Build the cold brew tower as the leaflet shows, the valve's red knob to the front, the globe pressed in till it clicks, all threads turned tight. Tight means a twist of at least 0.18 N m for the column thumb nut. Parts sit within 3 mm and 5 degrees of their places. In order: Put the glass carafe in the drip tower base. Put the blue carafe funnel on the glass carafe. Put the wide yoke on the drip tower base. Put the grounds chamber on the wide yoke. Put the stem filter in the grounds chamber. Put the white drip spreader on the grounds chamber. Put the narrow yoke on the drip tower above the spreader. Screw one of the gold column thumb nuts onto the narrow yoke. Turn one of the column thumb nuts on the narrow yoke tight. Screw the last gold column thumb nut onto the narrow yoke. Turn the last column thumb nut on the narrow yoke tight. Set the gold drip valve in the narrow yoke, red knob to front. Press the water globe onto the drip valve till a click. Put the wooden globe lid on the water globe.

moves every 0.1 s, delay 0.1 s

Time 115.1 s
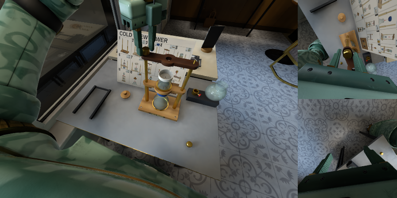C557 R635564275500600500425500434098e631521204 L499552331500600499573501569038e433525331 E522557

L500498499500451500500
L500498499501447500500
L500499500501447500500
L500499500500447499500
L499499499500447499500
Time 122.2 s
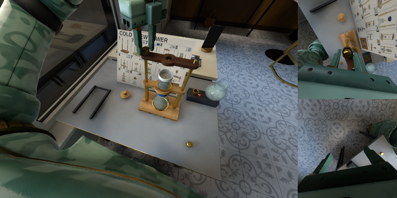C557 R635563275500600500425500434098e631521204 L499552331500600499578500563037e433525331 E522557

hold
L500499499500486500500
L499500499500465500500
L499499500500451500500
L499499500500447500500
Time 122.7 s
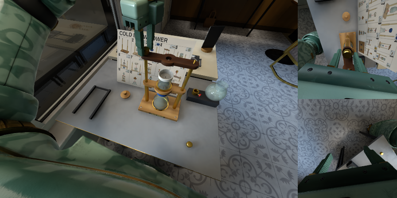C557 R635563275500600500425500434098e631521204 L499552331500600499544501590037e431521330 E522557

L500499500500447500500
L500499499501447500500
L500499499501447500500
L499499499500447500500
L499499500500447500500
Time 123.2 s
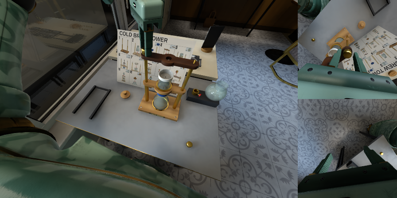C557 R635563275500600500425500434098e631521204 L499552331500600500449500586037e428511326 E522557

L500499500500448500500
L500499499500448500500
L500499499500447500500
L499499499500447500500e499478488
L499499500500447500500
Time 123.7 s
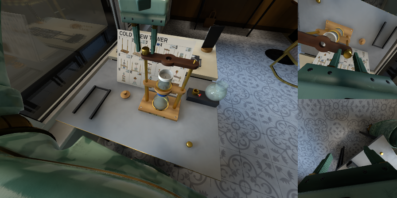C557 R635563275500600500425500434098e631521204 L499552331500600499400500504037e428501321 E522557

L500498499501448500500
L500499499500448500500
L500499500500447500500e501490493
L500499500500447500500e501496497
L500500500500447500500e500499499
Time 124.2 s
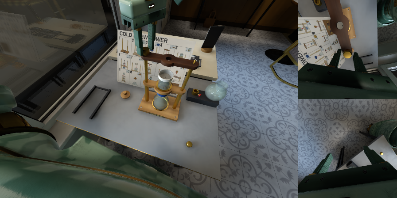C557 R635564275500600500425500434098e631521204 L499552331500600500441500419037e428494317 E522557

L499500499500447500500e500500500
L499499499500447500500e499501501
L499499499500447500500e500500500
L500500500500447500500e501500500
L500500500499448500500e500501501
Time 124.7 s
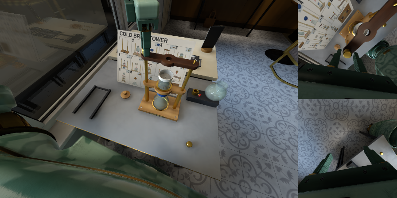C557 R635563275500600500425500434098e631521204 L499552331500600500535500406037e428493317 E522557

L500499500499447500500e499500500
L499499499500447500500e500499499
L500500499500447500500e500500500
L500499499500447500500e500500500
L500499500500461500500
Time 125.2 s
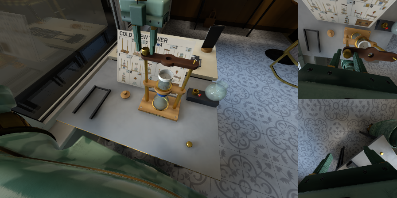C557 R635564275500600500425500434098e631521204 L499552331500600500598500478037e428493317 E522557

L499500500500482500500
hold
L500500499500500500462
L500499499
hold
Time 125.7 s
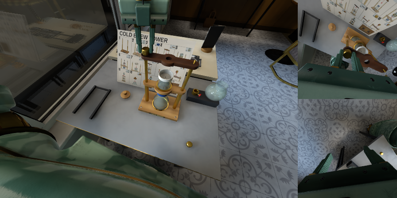C557 R635563275500600500425500434098e631521204 L499552331500600500600500494025e429492316 E522557

hold
hold
L500499499500514500500
L500499499500535500500
L500499499500549500500
L500499499500553500500
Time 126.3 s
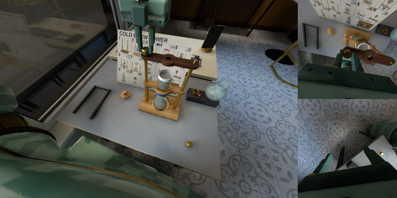C557 R635563275500600500425500434098e631521204 L499552331500600500588500452025e428497319 E522557

L499499499500553500500
L499499499500553500500
L499500499500553500500
L499500500500553500500
L499500500500553500500
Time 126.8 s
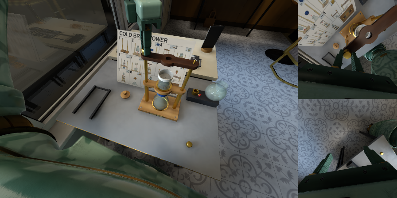C557 R635564275500600500425500434098e631521204 L499552331500600500508500400025e428507325 E522557

L499500500500553500500
L499500500500552500500
L499500500500552500500
L499500500500553500500
L499500500500553500500e504514505
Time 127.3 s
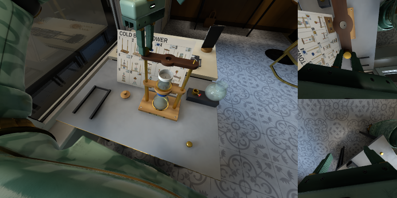C557 R635564275500600500425500434098e631521204 L499552331500600500421500438025e430517329 E522557

L499500500500553500500e501506502
L499500501500553500500e500500500
L500500501500553500500e500500500
L500500501500553500500e500500500
L500499501500553500500e500500500
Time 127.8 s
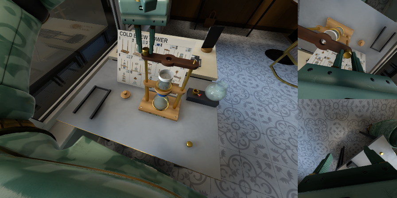C557 R635564276500600500425500434098e631522204 L499552331500600500405500532025e430519330 E522557

L500499501500552500500e500500500
L500499501500552499500e500500500
L500499501500553499500e498501500
L500499500500553499500e500500500
L500499500500553499500e500500500
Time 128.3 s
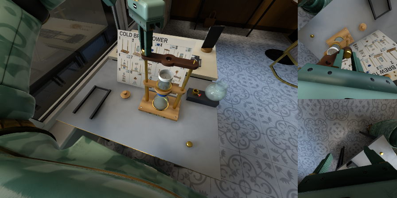C557 R635564275500600500425500434098e631521204 L499552331500600500475500597025e430519329 E522557

L500499500500553500500e500500500
L501499500500553500500
L501499500500553500500
L501499500500552499500
L501499500500539499500
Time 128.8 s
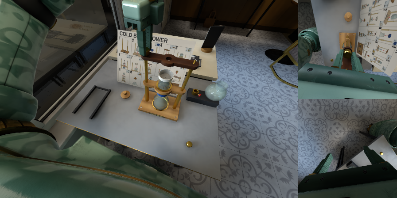C557 R635564275500600500425500434098e631521204 L499552331500600500567500575025e432524331 E522557

L501499500500518499500
hold
L500499499500500500500
hold
L500499499500500500513
hold
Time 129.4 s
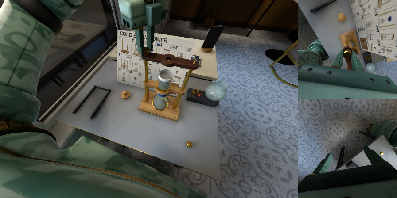C557 R635564275500600500425500434098e631521204 L499552331500600500578500563026e433526331 E522557

L500500499500499500500
L500500500500485500500
L500500500500465500500
L500499499500452500500
L499499499500447500500
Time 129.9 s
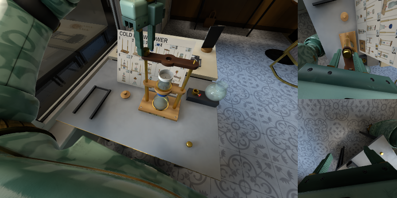C557 R635564275500600500425500434098e631521204 L499552331500600499553500585038e431521330 E522557

L499499499500447500500
L499499500500447500500
L500499500500447500500
L500499500501447500500
L500499499500448500500
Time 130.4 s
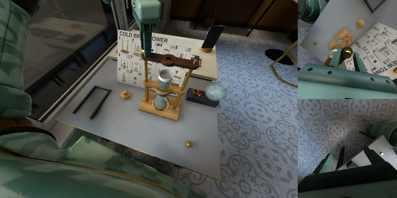C557 R635564275500600500425500434098e631521204 L499552332500600499457501590038e428511326 E522557

L500499499500448500500
L500499499500447500500
L499499499500447500500e498478488
L499498500500447500500
L500498500500447500500
